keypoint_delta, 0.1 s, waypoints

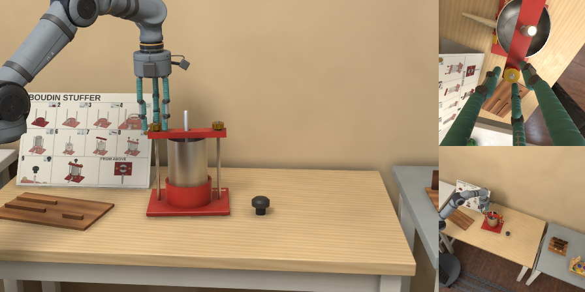R -182 478 1662, 0 100 0, 86 0 -52, 48. Base. Camera 723, 0 31 95, 100 1 0

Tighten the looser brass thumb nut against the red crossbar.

R500497500500500500500500500 B500500500
